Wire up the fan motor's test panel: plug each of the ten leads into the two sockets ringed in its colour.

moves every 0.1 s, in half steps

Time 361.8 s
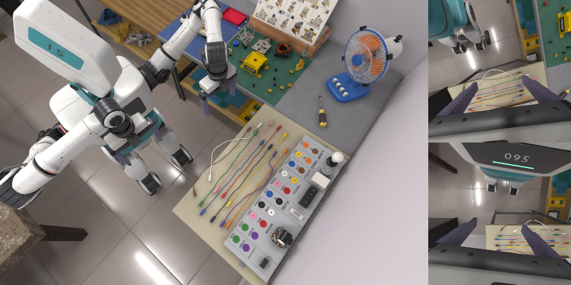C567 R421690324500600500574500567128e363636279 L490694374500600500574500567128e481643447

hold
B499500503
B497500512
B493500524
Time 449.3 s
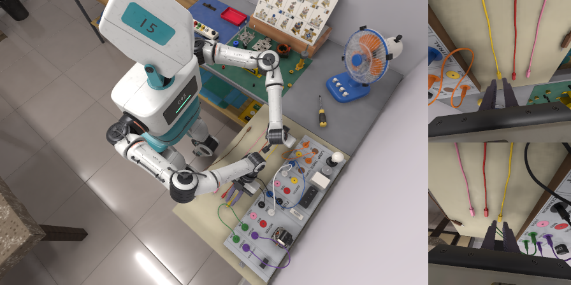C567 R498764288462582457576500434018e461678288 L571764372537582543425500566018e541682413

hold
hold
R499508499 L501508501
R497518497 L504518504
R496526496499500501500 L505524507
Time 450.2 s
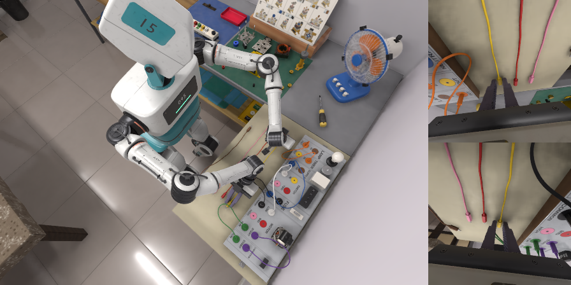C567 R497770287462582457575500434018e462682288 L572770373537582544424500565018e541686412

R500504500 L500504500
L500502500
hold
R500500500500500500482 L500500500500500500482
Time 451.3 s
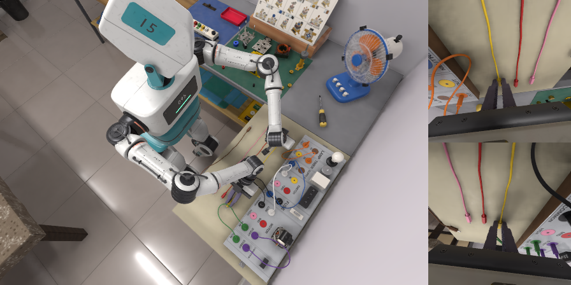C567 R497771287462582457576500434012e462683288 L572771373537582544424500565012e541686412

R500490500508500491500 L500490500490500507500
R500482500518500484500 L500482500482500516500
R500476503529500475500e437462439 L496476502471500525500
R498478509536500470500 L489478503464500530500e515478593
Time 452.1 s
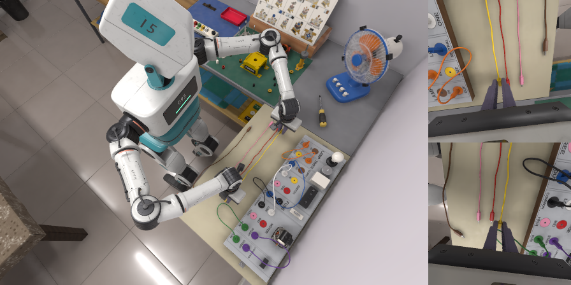C567 R495761292495599491576498435012e433674267 L566762376508599506424502565012e544681444

R523422551515502478500 L488434495473492508500
R543440575516502474500 L489438479469492507500
R560458588516500471500 L491448462465492506500
R573470586514498467500e525496512 L494458448463492504500
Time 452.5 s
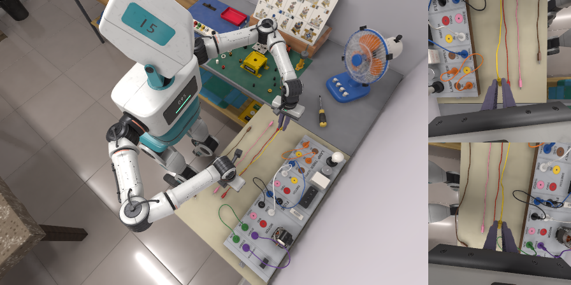C567 R503746307515599502574490434012e430670266 L564749372504599483420513558012e542679456

R591476567511494464500e523498510 L502466439460494502500
R607474547510492460500 L516472436459498497500
R615476535507492457500 L529476439454500493500
R619476530504492455500 L539476443453498489500
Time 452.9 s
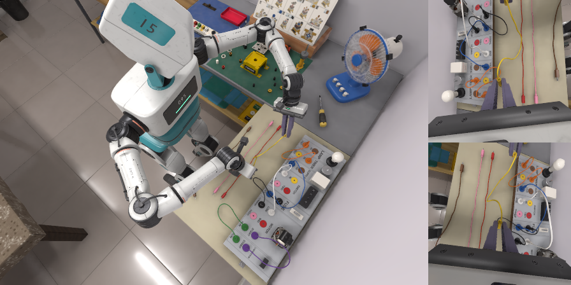C567 R525741319541590510572474436012e436671269 L566742358505589454419530550012e541683461

R617478529499494453500 L546478447453496486500e491520530
R618480522498498452500 L550482451454494488500
R619490509504504455500 L548494460456488495500
R616498492511508461500 L541508470458482502500
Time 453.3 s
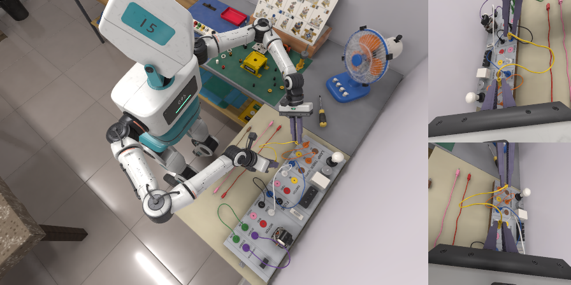C567 R551737324569572512561452437012e444678272 L576738348514568428419550531012e539688466

R604508473523516472500e523554513 L529528483465474514500
R585516461532524480500 L518542492471470525500
R558532461538526489500 L513544498479470535500
R535546467541528497500 L510538501483470539500
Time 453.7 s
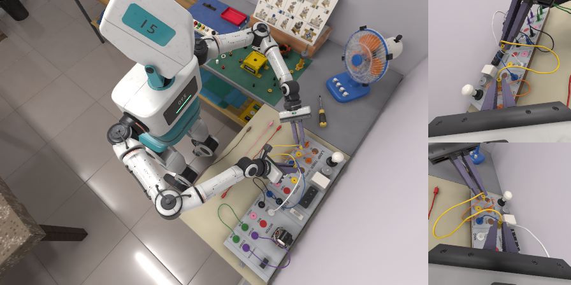C567 R569740318580558515543460419012e448690275 L581746345520554418408539503012e538695468

R521552471543528504500 L507534501489470542500
R515552478543528507500 L508534500493470540500
R509550484540526510500 L508530500497474538500
R505546488533520511500 L508526500500478535500
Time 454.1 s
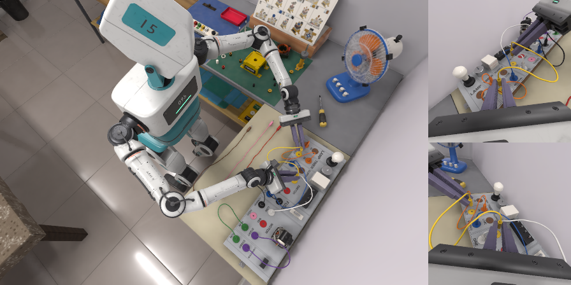C567 R573751313581556516526490404012e448701277 L583753345522555419402509480012e538697466

R501534493520512508500 L504520501502488521500e506496484
R500524497 L500514500502496507500
L501506501
R500504500
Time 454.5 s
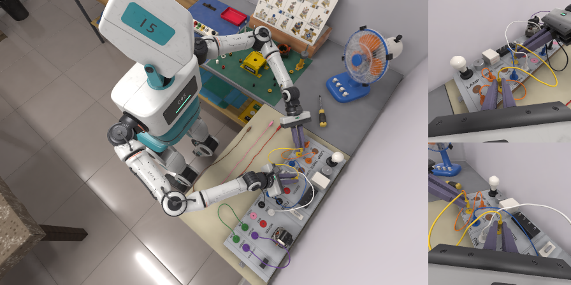C567 R573757312580557517521500402012e449704278 L584756345521558421403500474012e539697464

L500500500
hold
hold
hold
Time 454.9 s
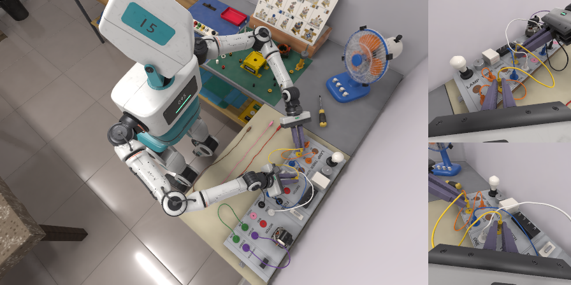C567 R573757312580558517521500402012e449704278 L584757345521558421403500474012e539697464

hold
hold
hold
hold
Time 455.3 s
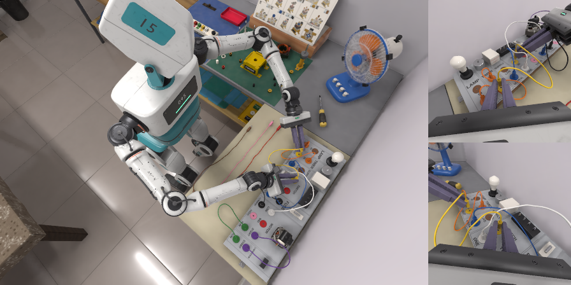C567 R573757312580558517521500402012e449704278 L584756345521558421403500474012e539697464

hold
hold
hold
hold
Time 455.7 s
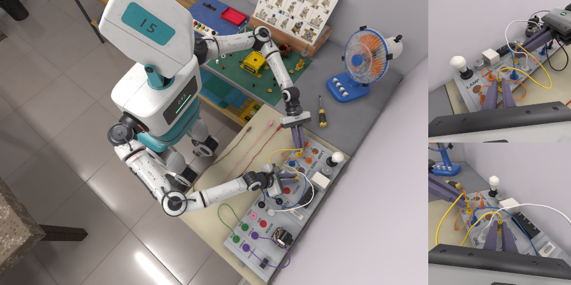C567 R573756312580557517521500402012e449704278 L584756345521558421403500474012e539697464

hold
hold
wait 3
R500506500 L500504500499500499500
R501510501 L500510500
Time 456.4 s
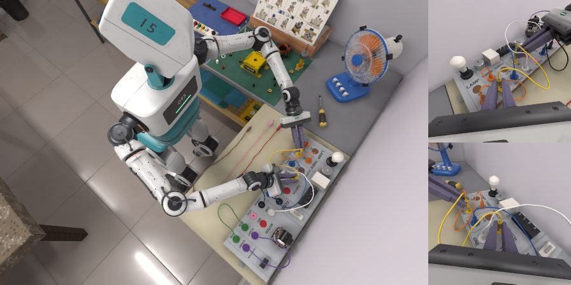C567 R573757312580558517521500402012e449704278 L584757345521558421403500475012e539697464

R501512501 L500512500
R501512501 L501512499
R500512500 L500512500
R500514500 L500514500
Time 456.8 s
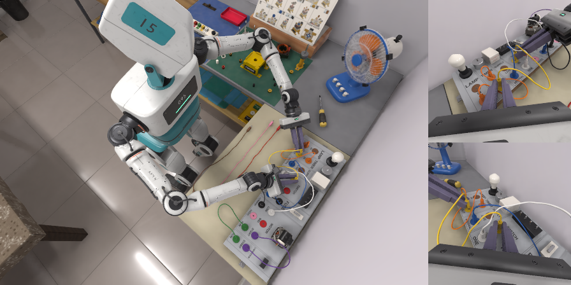C567 R574759313580557517521500402012e449706279 L584759345521557420403501475012e539699464

R497520500500500503500 L500520503
R496530499500500506500 L500528503506500503500
R496544499499500510500 L499542504509500502500
R493558499 L499558507510500504500
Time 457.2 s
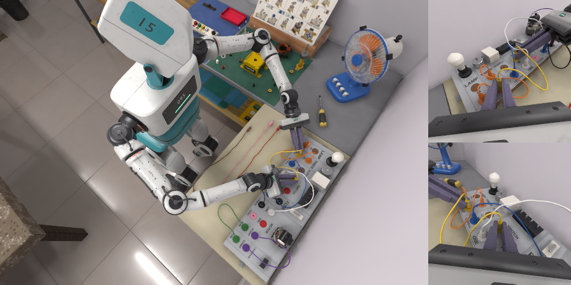C567 R574761313581557517521500402012e449707280 L584760345522556420403501474012e539700463

R490570499498500514500e509508511 L499570510512500505500
R489582498e510508512 L498582511516500506500
R489582498 L498582511
R489570498 L499570510
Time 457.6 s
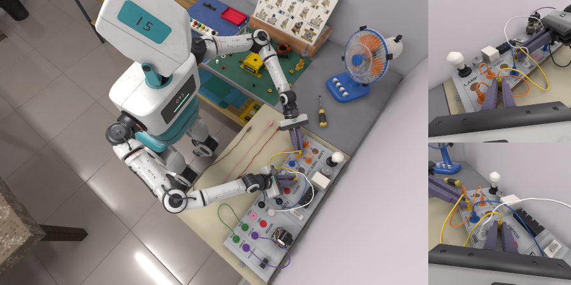C567 R574762313582555517521499402012e450707280 L584762345523555420404502474012e539701462

R493550499499502516500 L499550507513502509500
R496528499499502513500 L500528506509502508500
R499514499500500508500 L500512503506500505500
R500502500500500506500 L500502500504500501500
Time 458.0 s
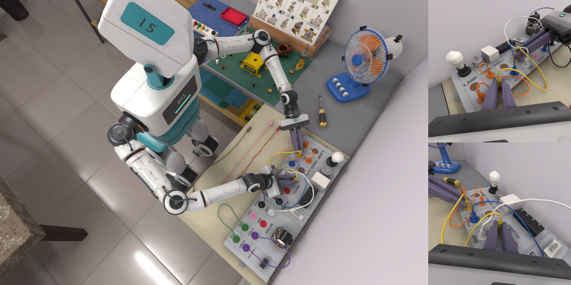C567 R574762313581556517521500402012e449707280 L584762345522556420403500474012e539701463

R500500500 L500498500
L500498500501500501500
R500498500500500500500
hold
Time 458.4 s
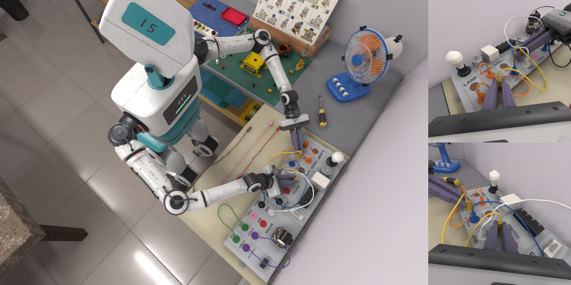C567 R574762313580558517521500402012e450706280 L584762345521557421403501474012e539700463

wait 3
R500498500500500500510 L500498500500500500510
R500498500500500500506 L500498500500500500506
hold
hold
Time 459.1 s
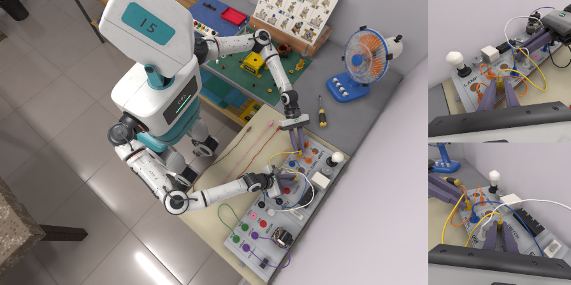C567 R574762313580557517521500402018e450706280 L584761345521557421403501474022e539700463

R497502500
hold
R493500499 L499500504
R486490498 L498494511
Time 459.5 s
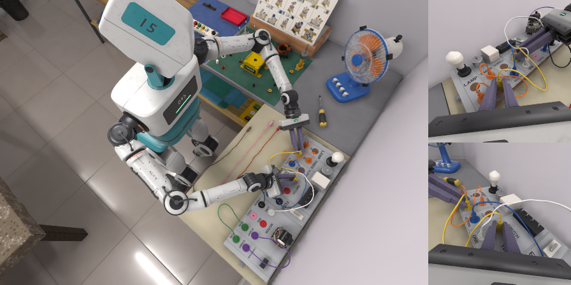C567 R573761312580558517521500402018e449706279 L584761345521557421403500474018e539700463

R474476495497498503500 L494484519503502500500
R463458493495496509500 L491474527510504498500
R462440495491494516500 L491464530520508496500
R467424500485492525500 L491454527528514493500
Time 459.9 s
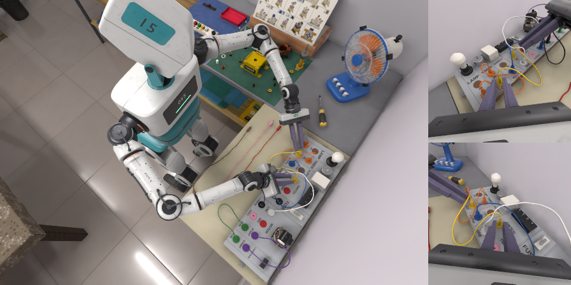C567 R566753311576563517523498403018e445699274 L582756351520563425403504478018e538695467

R462416509482488532500 L491444524535518491500
R443410518480486536500e516402506 L488434522541520491500e505474491
R421412517478486539500 L481432526545520492500
R406420517476484541500e506448508 L473442538546520491500e511424467
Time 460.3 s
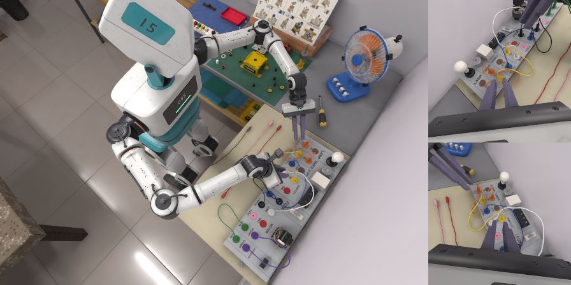C567 R554734314556582512533490406018e448679275 L579742356515581443401514495018e540688464

R400428511476484541500e502422515 L465448547546522491500
R394434503476486541500 L460456555546522491500
R392452496476486541500 L456472560546522491500
R391496492476484543500 L457490558548522490500
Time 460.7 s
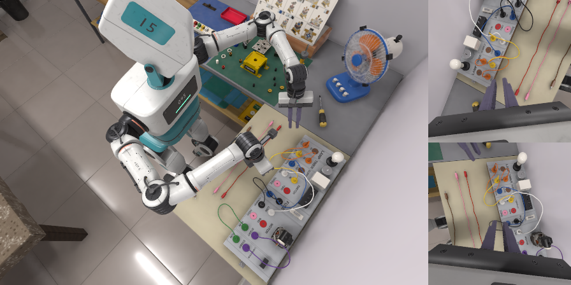C567 R531720315529596500547486413018e447664277 L571733368515594471404521517018e541674460

R393534486476484543500 L460512553548522490500
R396562483476486541500 L464538548546520491500
R400578482476486541500 L465554547546520491500
R403584479475486542500 L464562545546522491500
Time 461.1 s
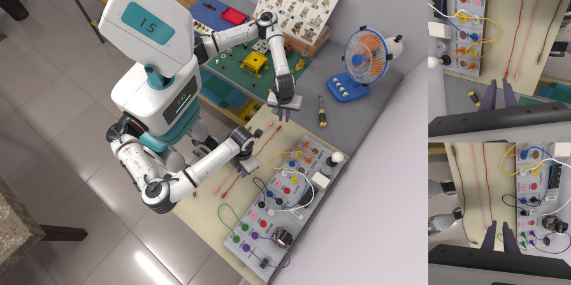C567 R509731311500599485561488422018e447664278 L563739379521598502410519539018e542671452

R407584477476484541500 L465564544546520491500
R413582477478486539500 L468564541545520492500
R423576478479488535500 L474560531539518493500e506508435
R437572483482488532500e531516526 L483558522537516493500e504514433
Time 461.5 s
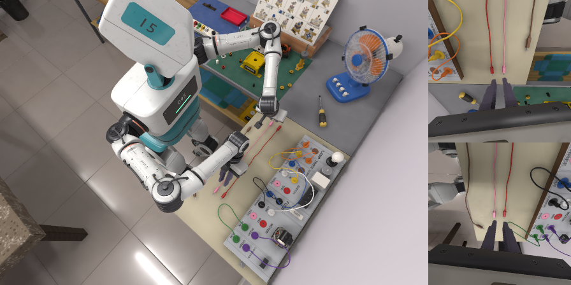C567 R490749306475591467572494430018e452670280 L557753388530591530418509557018e544673440

R457566488486490527500e535510532 L491552513531514493500
R480560492488494519500e537520534 L495546506522512496500
R491550498492496512500 L496534502514508497500
R497532500497498506500 L497522500507504498500
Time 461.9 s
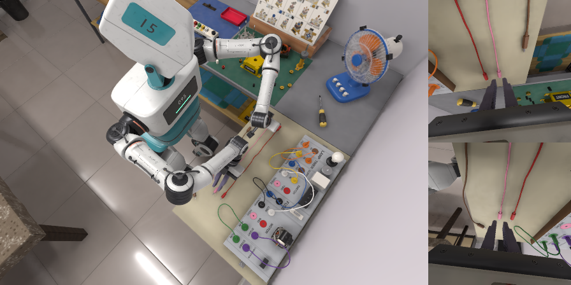C567 R483762304463582457576499435018e459674286 L555763390537582543424501565018e544677428

R499516501 L499510499
R500506500500500500500 L500504500
hold
hold
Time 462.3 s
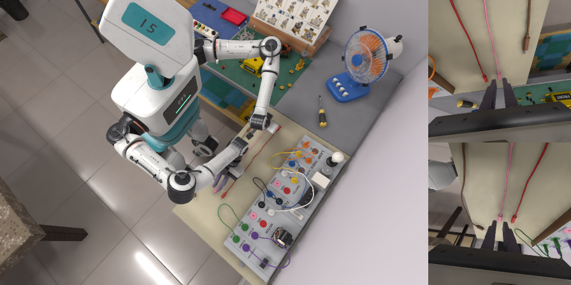C567 R483764305463582456576500435018e460676287 L555764390537582544424500565018e544678427

hold
R499508499500498500500 L501510501
R497518497 L504518504
R496524496 L506524505
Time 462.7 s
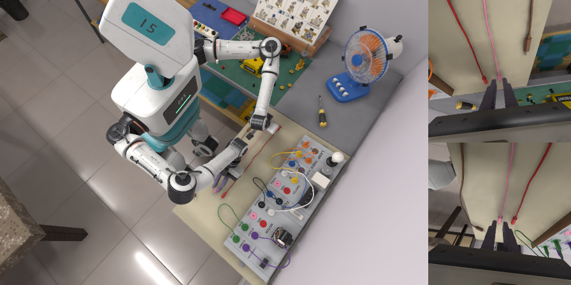C567 R483766304463582456577500436018e460677287 L556767390537582544424500565018e544679428

R497526497 L504524504
R499522499 L502522504
R499516499 L500516500
L500508500
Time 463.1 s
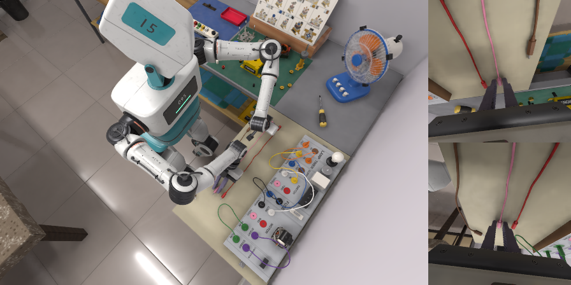C567 R482771304463582456577500436018e460680287 L556771391537582544424500565018e544682427

R500504500 L500504500
hold
hold
R500500500500498500482 L500500500500498500482
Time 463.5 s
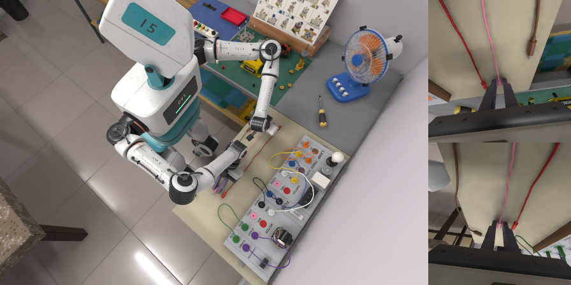C567 R483771304463582456577500436018e461680287 L556771391537582544424500565018e544682427

hold
R500500500500500500500
hold
hold
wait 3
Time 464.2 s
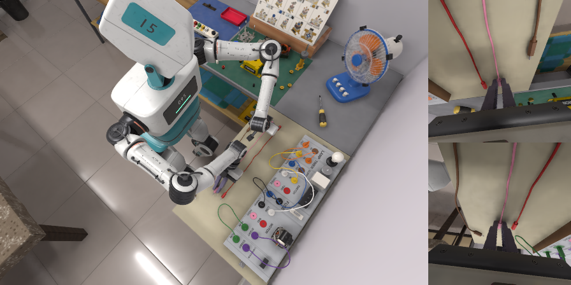C567 R483771304463582456577500436012e461680287 L556771391537582544423500564012e544682427

R500494500501500499500 L500488500499502501500
R500484500501500496500 L499472499496502502500
R500470500505500488500 L497452494489500503500
R501458499509502481500 L492440488480498506500
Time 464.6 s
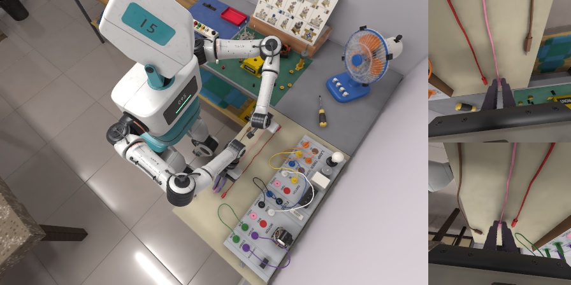C567 R483767304467584457577498436012e458677284 L556765390536584540424502565012e544679431

R507448498513504474500 L480432468472496510500
R514444494516506468500 L470432447467498513500
R526446489518506462500 L459442427461498513500
R539450484519504458500 L448456412457500515500
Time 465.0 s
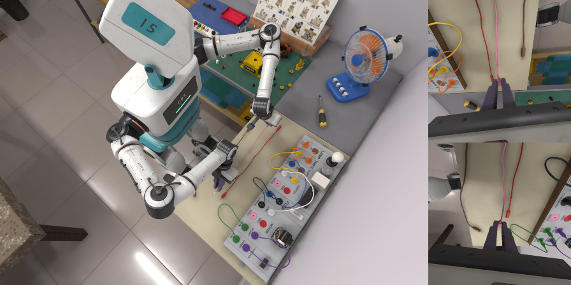C567 R486756302487594468573487433012e444668274 L549751379528594518422511562012e544673440

R549458480519500455500 L442468403454502515500e499496513
R556468475518498454500 L442474401452504513500e499500507
R555482472514496453500 L450478397451506509500
R555490469512494451500 L466480395451508506500
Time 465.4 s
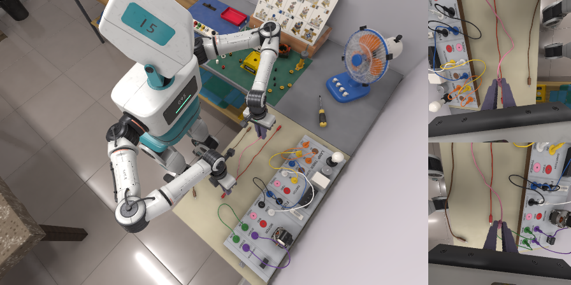C567 R497749297521596481566472431012e425669264 L537745358519597483422525558012e544673441

R553496470509494451500 L487480396449510502500
R550500467506496449500e423536478 L507482398448510501500
R548502465506498449500 L521484400448508501500
R547502464508500450500 L531484398449502499500
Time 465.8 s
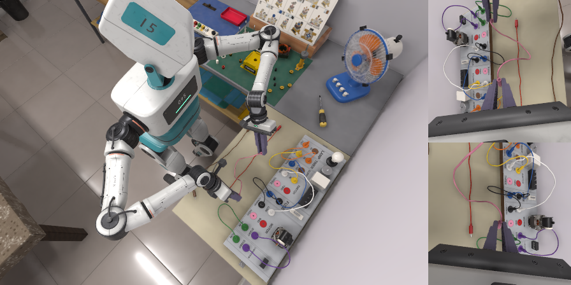C567 R508748290556582487554453431012e408677259 L537741335515584448425544549012e544680444

R547504461514506453500 L537488401452496505500
R545504460521512457500e467532500 L541492405455490513500e501548487
R539504460527518465500e469542501 L548502422461484524500e499544486
R532502465534522475500e475548501 L549512441469480531500
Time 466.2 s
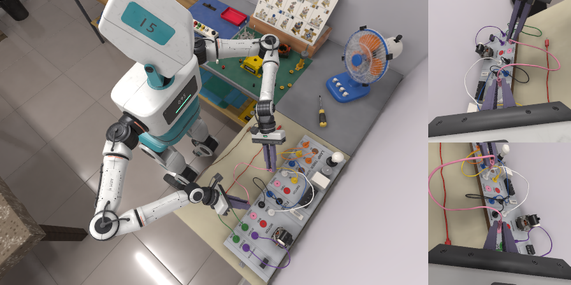C567 R518749281578562492532450420012e399686259 L545739315512564424417549528012e544690441

R526508469539524481500e483536501 L540526463476476535500
R520508475540526486500e493526502 L529538480483474539500
R512514481542526490500e497524503 L522546493486474542500
R506518484542526495500 L515548498490476543500
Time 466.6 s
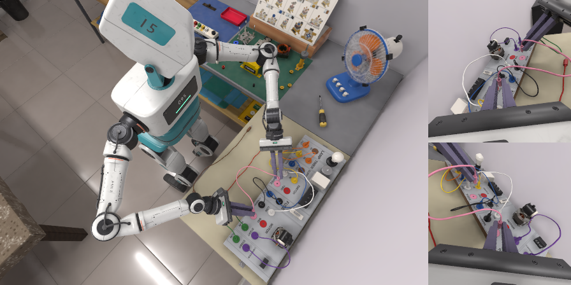C567 R522751276583555495510475404012e397693259 L552746310509556418403524506012e543699440

R505522486540524501500 L514548499496476540500
R504522490534520504500 L510544498500478535500
R503518494521512503500 L506534500502488521500
R501512499 L501522501
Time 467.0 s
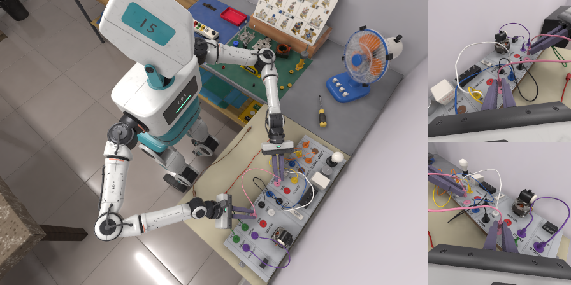C567 R523756273582558496496499400012e398695259 L554755309507557418400500492012e542705439

L501512501
L500504500
L500500500500500500500
hold
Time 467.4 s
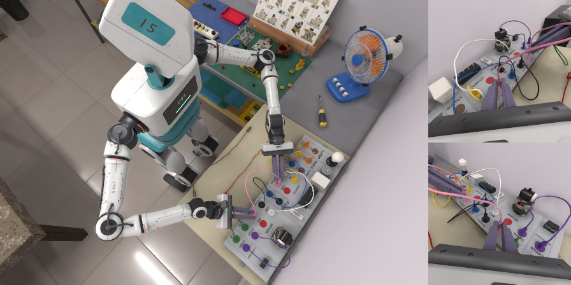C567 R523756273582558496496500400012e398695259 L554757310507557418400500492012e542706438

hold
R500506500499502499500 L500504500
R500510500 L499508499499500499500
R500512500499500499500 L499512499
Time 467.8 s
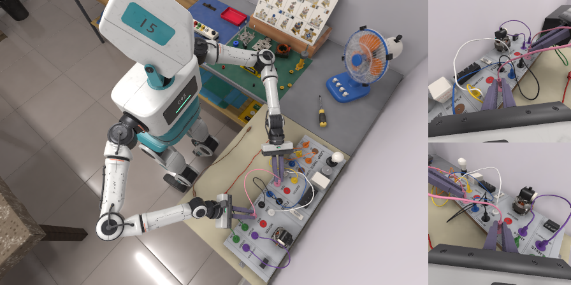C567 R523758273582557495495499400012e398697260 L554757309507557418400500491012e542706438

R500510500 L499512501
R500512500 L500512500
R500512500 L500512500
R499510501500500503500
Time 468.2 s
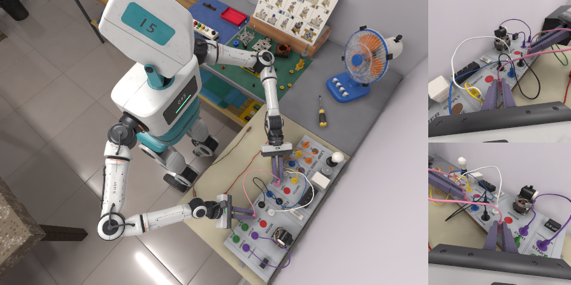C567 R523759273583556495495498400012e398698260 L554759309507556417400500492012e541708438

L499508501501500501500
hold
hold
R500518500 L500518500
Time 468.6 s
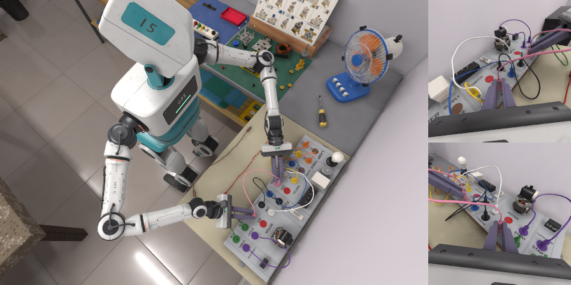C567 R523759273583556495495498400012e398698260 L554759309507556417400500491012e541708439

R500528500 L500526500
R497538500502500507500 L500538503507500501500
R494550500502500510500 L499552504
R492558500502500513500 L499558507511500502500
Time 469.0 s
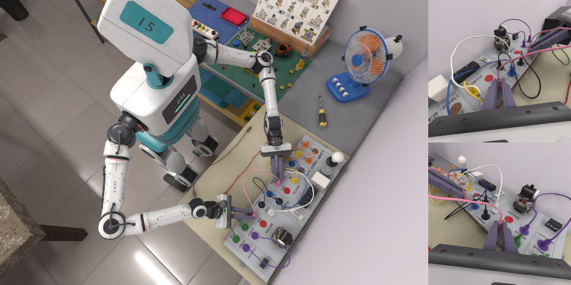C567 R523761274583555495496497400012e398700260 L554761309508554416400501492012e541709438

R490570499502502515500 L500570508516500504500
R490570499 L500570508
R490570499 L500570508
hold
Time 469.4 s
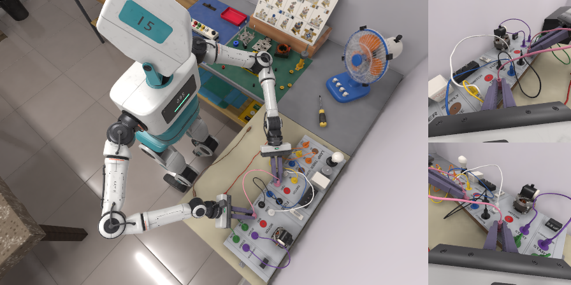C567 R523761274584554494496496400012e398701260 L554761309507554416400501492012e541710438

hold
hold
R490572499505502518500 L499572510
R487578499505502521500 L500578511520500505500
